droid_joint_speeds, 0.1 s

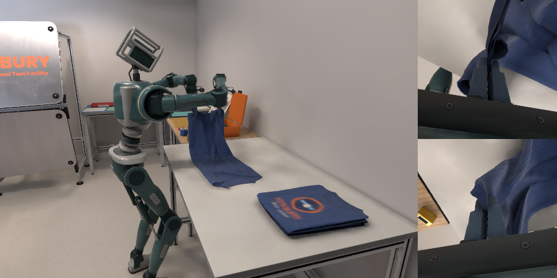R joints 93 23 -77 80 -88 102 79, 516 -85 267, 1 5 -100, -36 -93 -5, 4. L joints 103 6 -85 103 -84 96 99, 357 -55 267, 14 2 -99, 2 -100 -2, 4. Torso joints 423. Base. Camera -433 -1458 581, 51 81 -28, 84 -54 -1

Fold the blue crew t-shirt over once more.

[0.20, 0.25, -0.10, 0.10, 0.21, 0.03, -0.16, 1.00, 0.11, -0.27, 0.11, -0.28, 0.08, 0.05, -0.07, 1.00, 0.003, 0.000, 0.000, 0.00]
